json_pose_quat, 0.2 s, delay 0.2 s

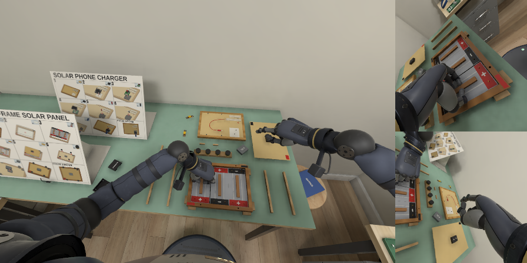R 493 -229 190, 33 8 -94, 57 78 27, 0, tips 32 78 94, 29 109 121, 5 40 64, -10 37 59, -22 38 54. L 385 17 6, -1 11 -99, -1 99 11, 2, tips 18 -33 107, 19 -57 107, 7 -45 62, -10 -43 56, -22 -42 51. Base. Camera 125 8 677, 62 6 -79, 10 -99 0
{"right": {"position": [0.493, -0.229, 0.190], "rotation": [0.145, 0.320, 0.931, 0.095], "gripper": 0.000, "thumb": [0.032, 0.078, 0.094], "index": [0.029, 0.109, 0.121], "middle": [0.005, 0.040, 0.064], "ring": [-0.010, 0.037, 0.059], "little": [-0.022, 0.038, 0.054]}, "left": {"position": [0.385, 0.017, 0.006], "rotation": [0.003, 0.004, -0.999, -0.054], "gripper": 0.002, "thumb": [0.018, -0.033, 0.107], "index": [0.019, -0.057, 0.107], "middle": [0.007, -0.045, 0.062], "ring": [-0.010, -0.043, 0.056], "little": [-0.022, -0.042, 0.051]}, "base": [0.000, 0.000, 0.000]}

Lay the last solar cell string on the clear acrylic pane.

{"right": {"index": [0.028, 0.109, 0.121], "little": [-0.022, 0.038, 0.055]}, "left": {"gripper": 0.009, "thumb": [0.018, -0.029, 0.108], "index": [0.017, -0.062, 0.107], "little": [-0.021, -0.041, 0.052]}}
